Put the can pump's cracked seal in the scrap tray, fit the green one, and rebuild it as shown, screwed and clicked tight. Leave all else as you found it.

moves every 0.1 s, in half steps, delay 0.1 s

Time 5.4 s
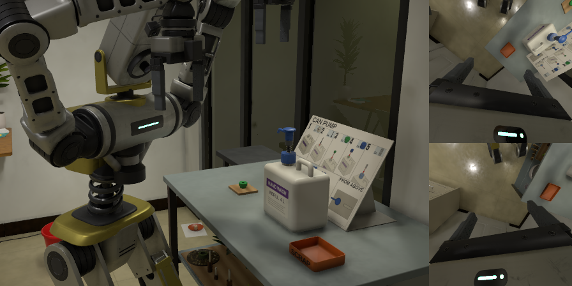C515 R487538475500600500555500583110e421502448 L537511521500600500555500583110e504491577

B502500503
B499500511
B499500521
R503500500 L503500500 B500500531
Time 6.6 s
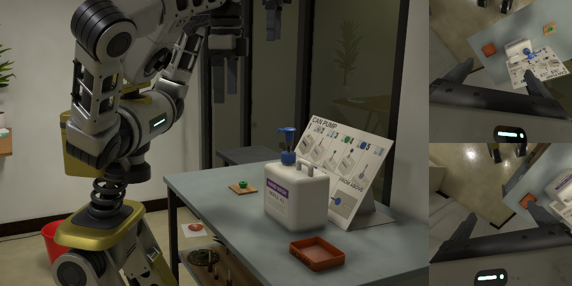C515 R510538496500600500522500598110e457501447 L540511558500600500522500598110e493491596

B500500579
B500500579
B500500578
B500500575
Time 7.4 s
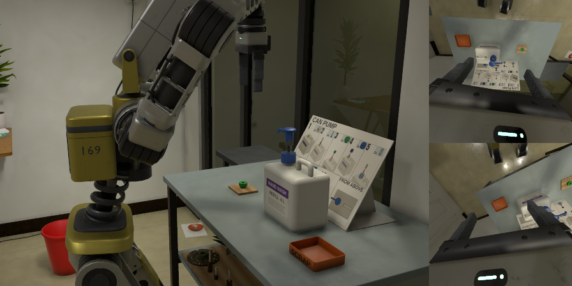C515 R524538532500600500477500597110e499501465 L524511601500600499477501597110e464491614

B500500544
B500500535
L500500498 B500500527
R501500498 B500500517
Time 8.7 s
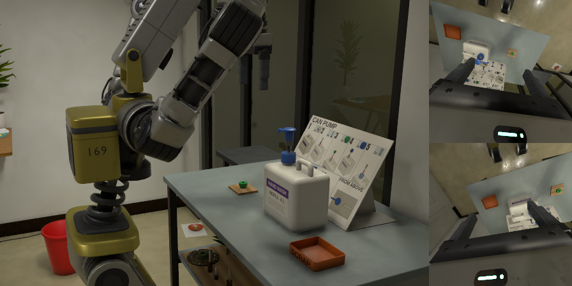C515 R528540544500600500468500595096e513502476 L517512612500600500458500591090e453491617

R570550490500530500468 L533542493500468500490e521510513
R572552490500532500500 L534542491500466500500e522512511
R572552490500532500500 L534542490500464500500e524512509
R574554491500532500500 L534544490500464500500e524512509
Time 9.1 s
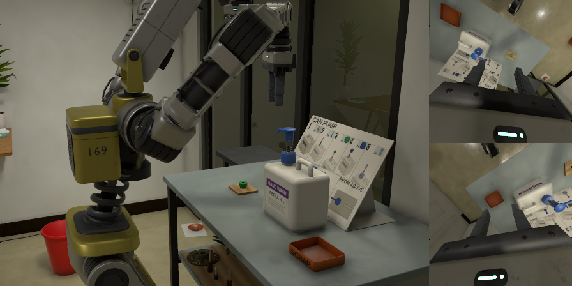C515 R543551542500600500490500599048e518506475 L524521610500600500437500577064e457493620

R572554490500532500500e530528505 L534542490500466500500e524514509
R572552490501534498500e536534505 L534542491501466498500e527516508
R574552491501534498500 L534542490500466500500e527518506
R572552488500532500500e533534510 L534542490500466500500e529518507
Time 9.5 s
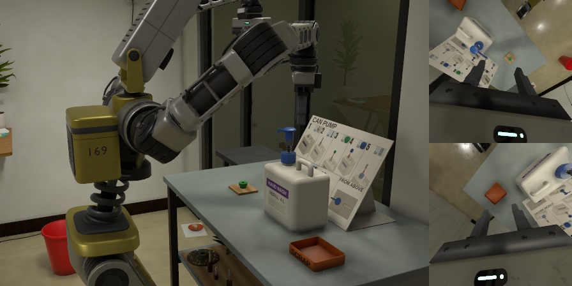C515 R559563540500600500515500599048e525512476 L532531608500600500418500558064e463496622

R570552490500530500500e534540510 L534542490498466499500e530520505
R561544491501528498500e528532511 L534544490500466500500e530520505
R548534494501528498500e519522512 L534542490500464500500e530522503
R526518497498554499500e513518506 L534542491501464498500e528520498
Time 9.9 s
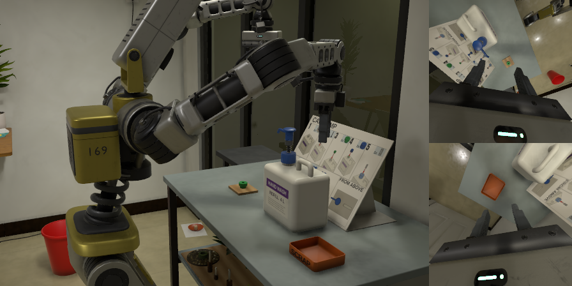C515 R574573538500600500537500593048e531519479 L539540605500600500406500535064e470501622

R508506500498586499500e503506503 L534542491501466498500e528522496
R500500500501602498500e498498499 L534542490500466500500e530524497
R500498500501604498500 L533542489500466500500
R501500498500604500500e498498499 L534544490500466500500
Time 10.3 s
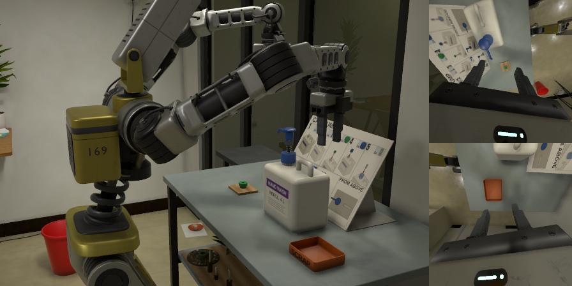C515 R576575538500600500585500552048e533521480 L547550603500600500400500508064e477506622

R500500500500604500500e502506499 L534544490500466500500e533530495
R500500500500604500500 L534542491500466500500
R500500500500598500500e502504499 L534546491501466498500
R498500501500570500500 L534556490501466498500e530536497
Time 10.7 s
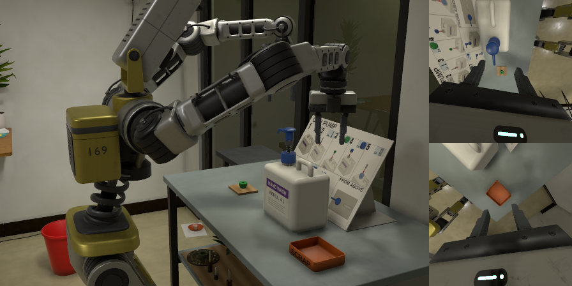C515 R576575538500600500597500477048e533521480 L554559601499600500402500482064e484512620

R500500500500540500500 L530566490498468499500
R502500501500518500500 L520566496498478499500
R500500500 L509556498e512524514
L504534499500498500500e509520513
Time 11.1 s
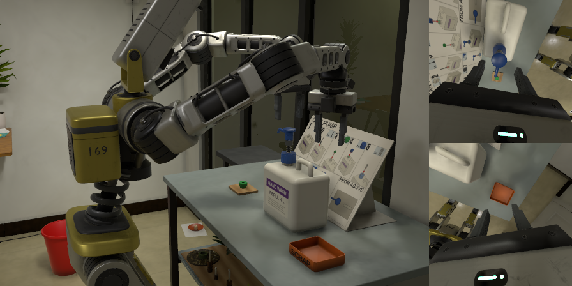C515 R576575538500600500587500451048e533521480 L560573600500600500407500463064e490519619

L502516501500498500500
hold
hold
hold
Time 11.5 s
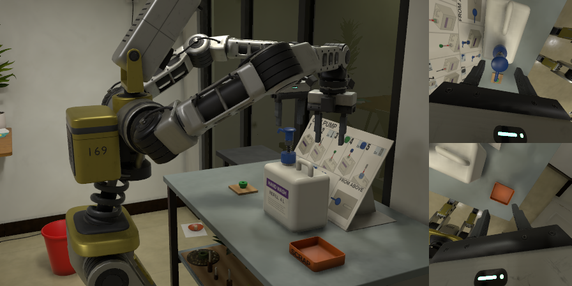C515 R576575538500600500587500452048e533521480 L560576600500600500407500462064e491521621

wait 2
L502518501
L504538501
L501540502
L499528502
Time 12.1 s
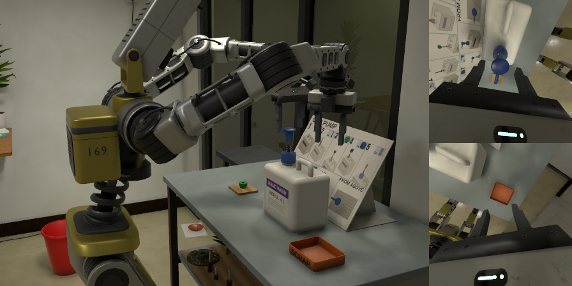C515 R576575538500600500588500452048e533521480 L560580600500600500407500462064e492523622

L500516500
L501508498
hold
L500500500
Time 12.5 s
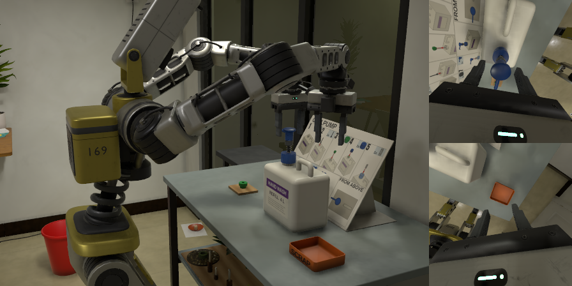C515 R576575538500600500588500452048e533521480 L561585600500600500407500462064e492524623

L500500500500500500460
L500500500500500500460
L500500500500500500460
L500500500500500500490
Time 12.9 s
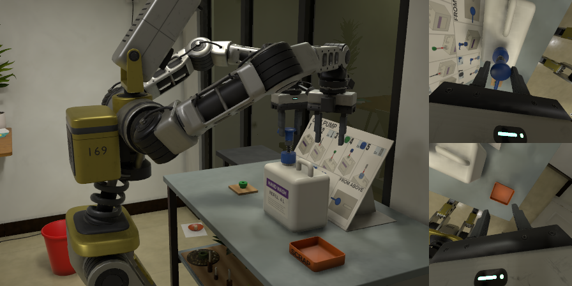C515 R576575538500600500588500452048e533521480 L561585600500600500407500462039e492524623

L500500500500500500490
L500500500500500500490
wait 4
L500490500
L500478500
L500462500
L496450501
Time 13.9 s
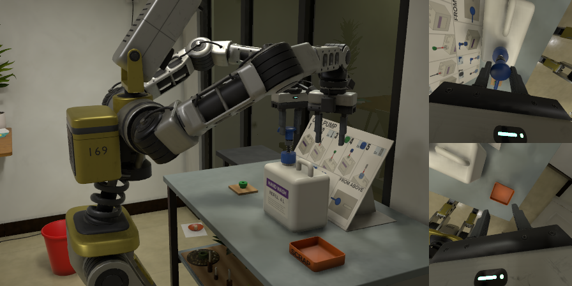C515 R576575538500600500588500452048e533521480 L561583600499600500407499462039e492524623

L478460504
L461478511
L442510518
R498500506500502500500 L429546520e452474556
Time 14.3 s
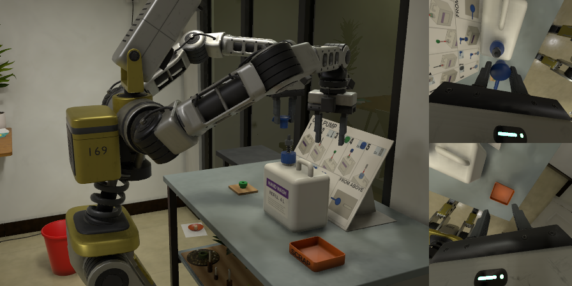C515 R576575538500600500588500452048e533521480 L555575602500600500407500462039e488519625

R493500529500510500500 L425562521
R488500555500520500500 L423564521
R481500578500528500500 L423564521e461510561
R477500591500532500500 L425564521e466518559
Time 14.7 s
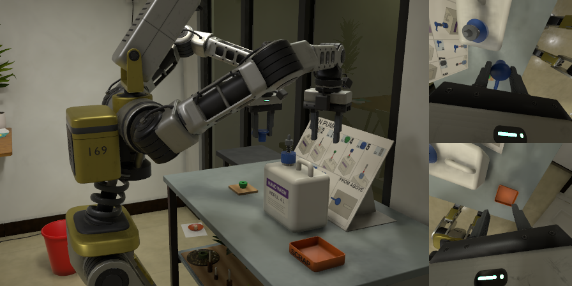C515 R574575546500600500582500443048e534520484 L538589606500600500407500462039e478515637

R477500596500534500500 L429570520e471526554
R477500596500534500500 L434574518e478536552
R477500596500534500500 L443580514e486550552
R477500596500534500500 L450584512e496562547
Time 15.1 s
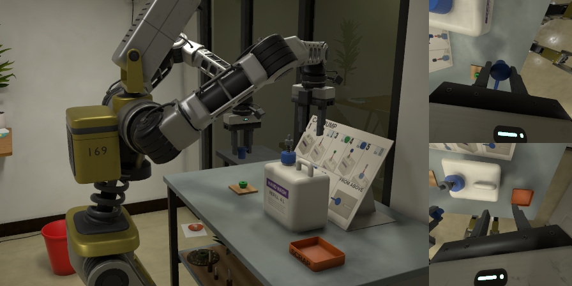C515 R569575567500600500565500424048e534518502 L523604610500600500407500462039e471520650

R477500596500536500500 L459590511e503564539
R477502596501536498500 L470594510e507570531
R477504596501534498500 L479598506e515570521
R479508590500532500500 L489596503e516574517
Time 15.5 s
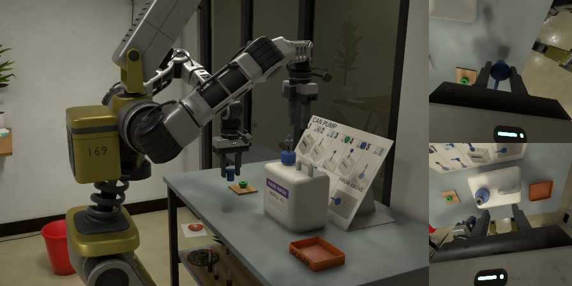C515 R564575588500600500542500409048e531520522 L515625612500600500407500462039e471534659

R485524562500522500500 L494580500500502500500e517562507
R492538533502512501500 L498560499
R498528512 L501534498
R499512504501502498500 L502516501
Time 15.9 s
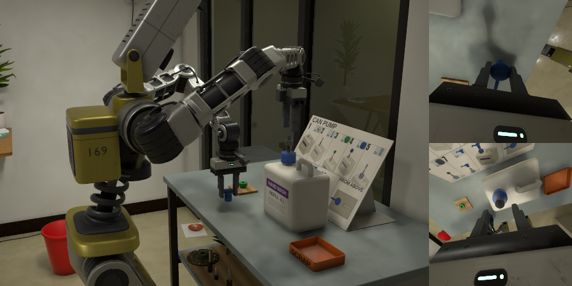C515 R561581600499600500528500404048e527527536 L514641612499600500407499463039e475548660

hold
hold
R500500500
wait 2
L498510499
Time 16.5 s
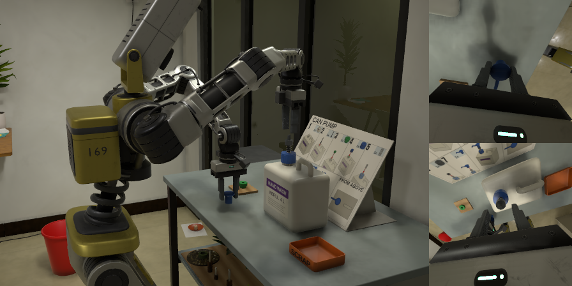C515 R561581600500600500527500404048e527527536 L514642612500600500407500463039e476549660

R500504500 L498522499e501522504
R501524498 L500526500e501530504
R501544498 L502520501e498524506
R501544498 L502512501
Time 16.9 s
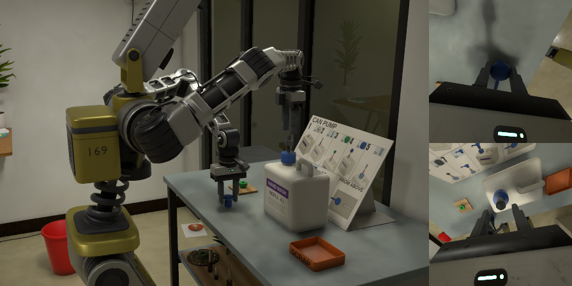C515 R560583600500600500528500404048e528527536 L514646612500600500407500463039e476553660

R500532500 L500506500
R500520500
R500510500
hold
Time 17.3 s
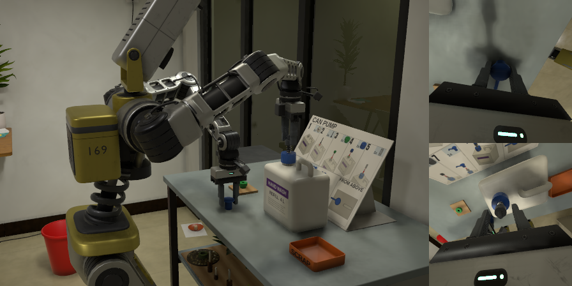C515 R561591600500600500527500404048e529529535 L514647612500600500407500463039e476554661

hold
R500500500500500500469 L500500500500500500521
hold
hold
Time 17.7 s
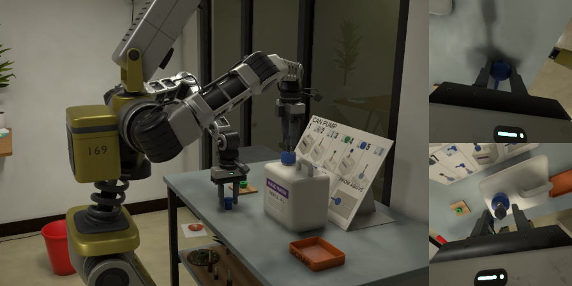C515 R560591600500600500527500404047e529529535 L514647612500600500407500463044e476554661

hold
hold
hold
R500480500500500500490
R500460500
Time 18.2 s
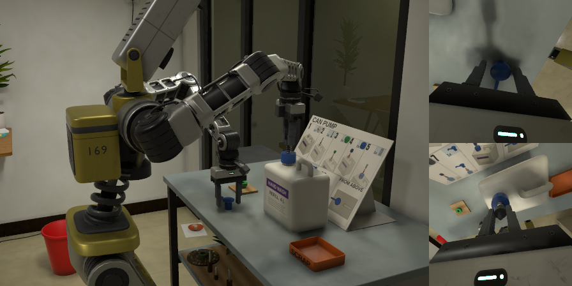C515 R561591600500600500527500404024e529529535 L514647612500600500407500463060e476554661

R498448499
R499448498
R495454482500504500500
R489470459499510502500 L500496500
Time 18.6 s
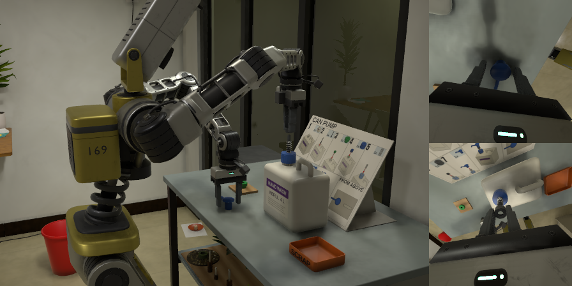C515 R560580599500600500527500404024e528526535 L514647612500600500407500463060e476554661

R485506439499516502500 L500472500
R482544428500518500500 L500444500500500500482
R479560423500520500500 L500420500
R478560420500520500500 L500408500
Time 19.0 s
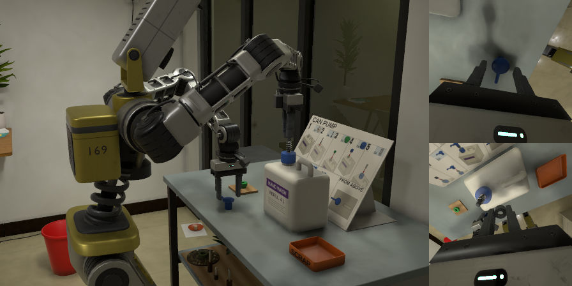C515 R557584586500600500515500401024e530519522 L514639612500600500407500463044e474551661

R478560422499518502500e514500425 L500402500
R478560422499518502500e521516423 L502402501e475450501
R478560422499520502500e521522425 L507402498e480450496
R479560423500520500500e518524426 L516404494
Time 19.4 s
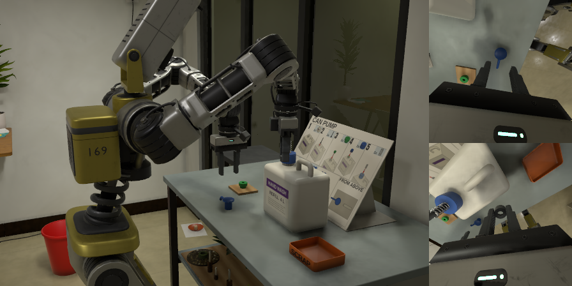C515 R552597568500600500500500400024e534518505 L514617612500600500407500463042e468541663

R479562423498520499500e521538425 L532410491
R479562423498520499500e519546424 L546418487
R482568430499522502500e517556430 L562428483
R483574438499526502500e517566438 L573438480
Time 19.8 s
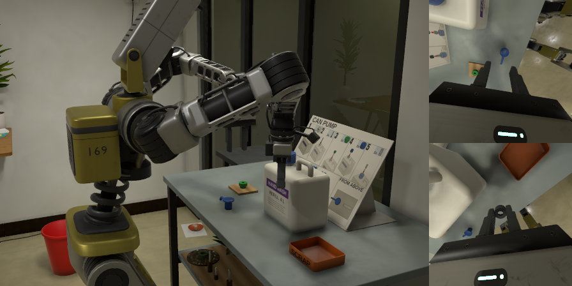C515 R548611552500600500485500401024e538526488 L522598610500600500407500463042e469532659

R486582450500530500500e515570450 L580446478
R489588459500532500500e512566466 L582452477
R494590473498534499500e513564483 L584454477
R496586486498534499500e514564496 L584456477
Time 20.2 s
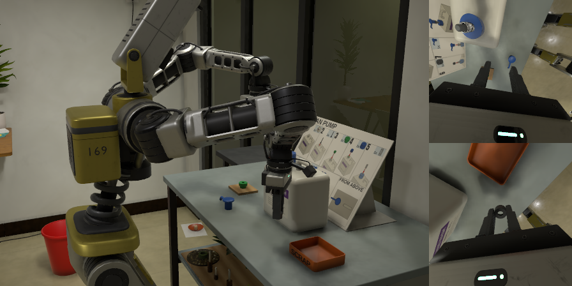C515 R545630541499600500462500407024e541541477 L539586605499600500407499463042e479528648

R499572496500528500500 L584456477
R501554498501520498500 L581462481
R500530500501512498500 L561490485
R500514500500506500500 L536520492
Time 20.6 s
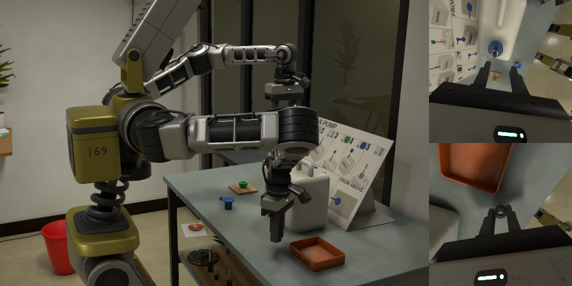C515 R545644540500600500446500416024e544552478 L557577601499600500407499463042e491529632

L517524499
L506512500
hold
hold
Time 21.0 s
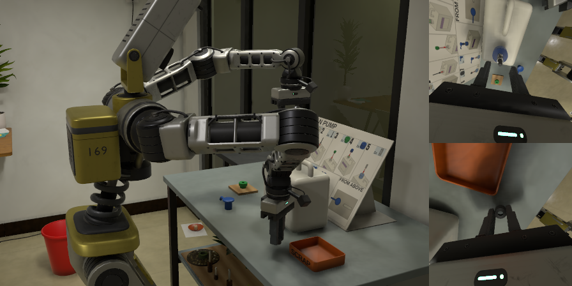C515 R545645540500600500444500417024e544553478 L560581600499600500407499463042e494532628

hold
L502500501
hold
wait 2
R500512500 L500520500
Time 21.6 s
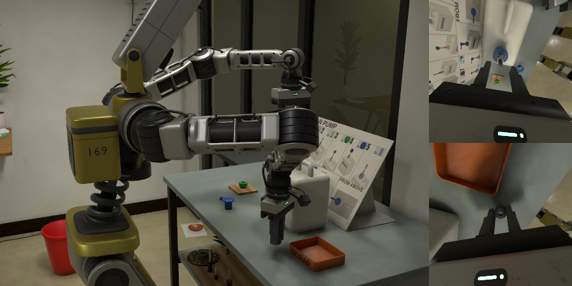C515 R545645540500600500444500417024e544553478 L561581600500600500407500463042e494532628

R500524500e502524501 L500540500
R500526500e502528501 L499550502
R500520500e501520496 L500548500
R500512500e501512498 L500540500
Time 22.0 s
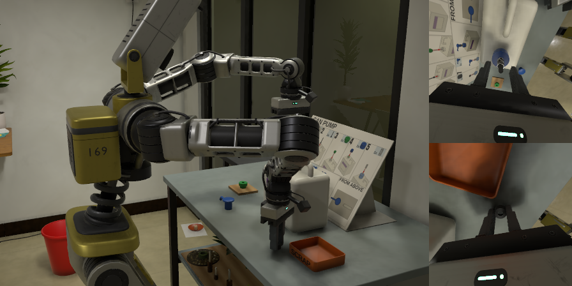C515 R545649540500600500444500417024e544556478 L560590600499600500407500463042e495535630

R500506500e500508500 L500528500
R500502500 L500516500
L500506500
hold
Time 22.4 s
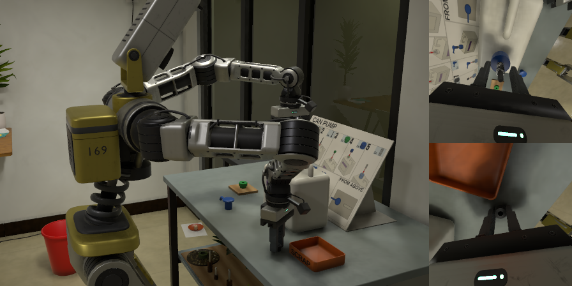C515 R545650540500600500444500417024e544558478 L560595600500600500407500463042e496537631

R500502500500500500521 L500500500500500500468
hold
hold
hold
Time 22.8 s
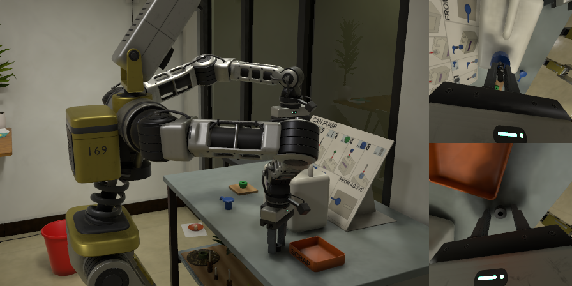C515 R545650540500600500444500417045e544558478 L560595600500600500407500463016e496537631

hold
L500500500500500500493
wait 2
L500480500
L500460500
L500448500
R500494500 L500446500
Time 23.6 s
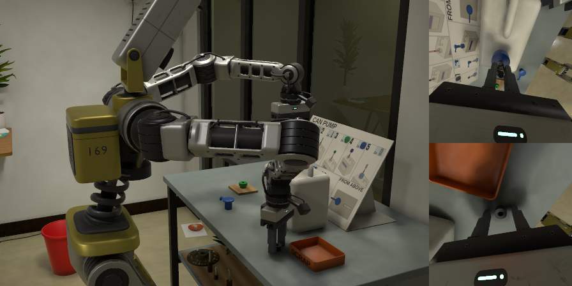C515 R545650540500600500444500417045e544558478 L561591600500600500407500463016e495536630

R500468500 L500442500
R500436500500502500521 L498446501
R500410500500512500500 L484454512500506500500
R500398500500524500500e486450477 L468472524500512500500
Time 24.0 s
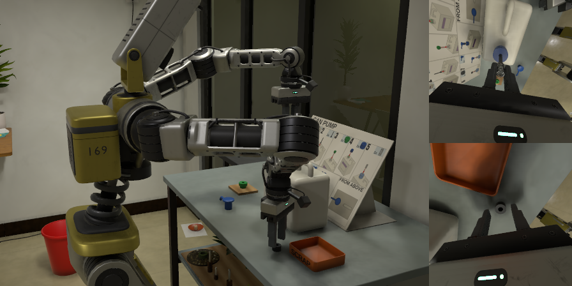C515 R545643540500600500444500417050e543555476 L560579600500600500407500463016e494531628

R501392504500530500500e485448481 L453510538500516500500
R502392509500532500500e486450492 L442546545500520500500
R505398525499532502500e492452512 L439564549500522500500
R512406543499532502500 L440564547499522502500
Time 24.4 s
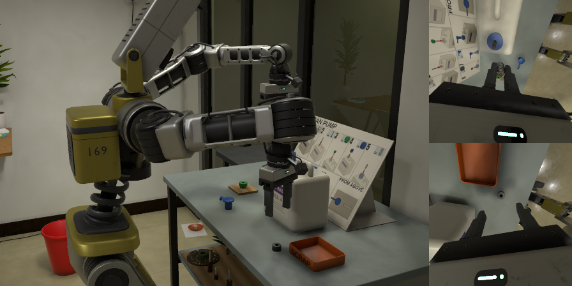C515 R545620541501600501428501431066e540544472 L551580607500600500403500474016e487529640

R516418563499530502500 L440564547499522502500e452520563
R521430577500528500500 L440566547500522500500
R524440587498526499500 L442570545500524500500
R525446591500526500500 L448574541499524502500
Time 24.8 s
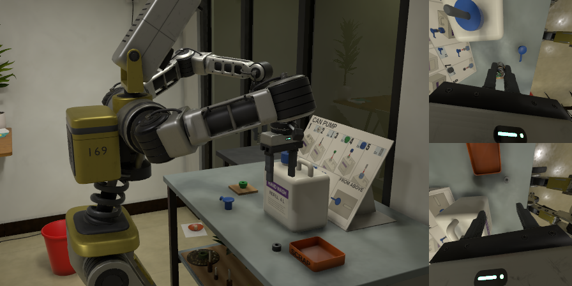C515 R548601554500600500414500449066e541535483 L537594618501600500400501491016e476534655

R526450594500526500500 L456580535499526502500
R527450592500526500500 L462586530500526500500
R525448591501526498500 L468590524500526500500e481534521
R525448591501526498500 L476592518500528500500
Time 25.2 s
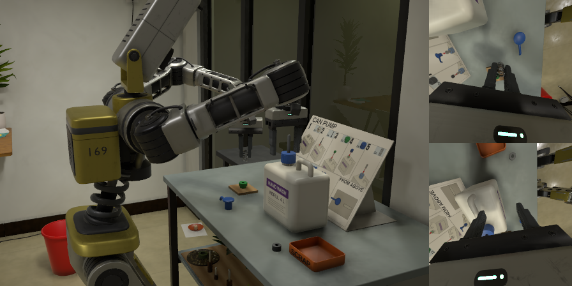C515 R554590574499600500406499467066e541531503 L527612625500600500401500510016e468543664

R527448590501526498500 L484594512500528500500
R526454587502524501500 L489594507500526500500
R520482566502518499500 L496578505500522500500
R513514541501512498500 L499560502500516500500
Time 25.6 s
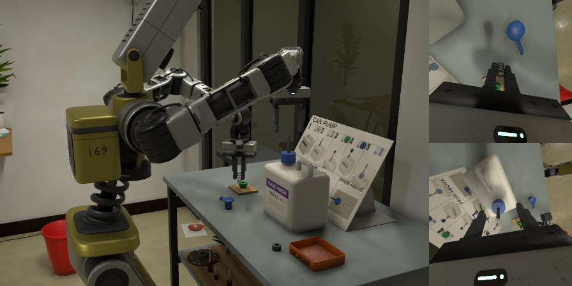C515 R559578594499600500401499486066e534530526 L523633628500600500405500531016e467552666

R508522521 L501536498501510498500
R503512509 L500516500
R503504503 L500504500
R502500501500502500500
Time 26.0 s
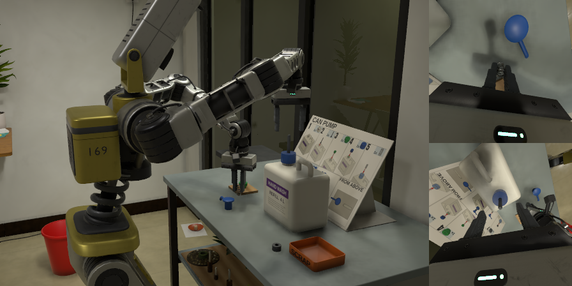C515 R560581600500600500400500491066e532533534 L523642628500600500408500539016e469556665

hold
R500500500 L500500500
hold
hold
R500522500
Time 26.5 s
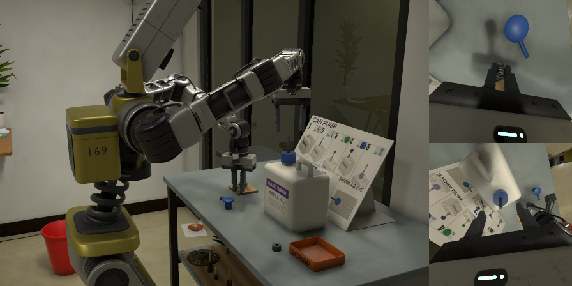C515 R561581600500600500400500492066e532533534 L523642628500600500408500539016e469557665

R500546500 L500502500
R501558498 L500512500
R501560498 L500522500
R500558500 L500524500
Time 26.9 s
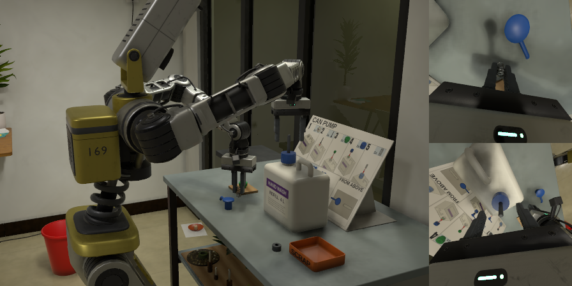C515 R561591600500600500400500492066e534536533 L523644628500600500408500539016e469557665

R499554502 L500520500
R500542500 L500514500
R500530500
R500516500
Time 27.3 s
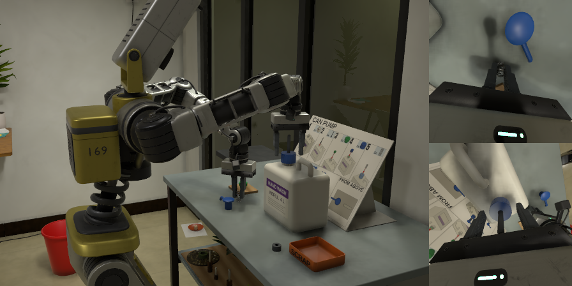C515 R560602600500600500400500492066e536541533 L523647629500600500408500539016e470559665

R500508500
hold
hold
R500500500500500500460 L500502500500500500521
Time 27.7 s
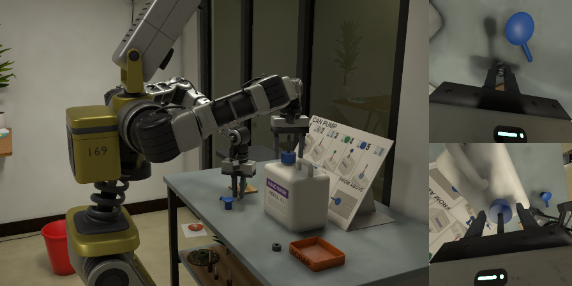C515 R560603600500600500400500492066e536542532 L523647629500600500408500539016e470559665

R500500500500500500460
R500500500500500500460
R500498500500500500490
R500498500500500500490
R500498500500500500490
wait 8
R500496500500456500500 L499470502
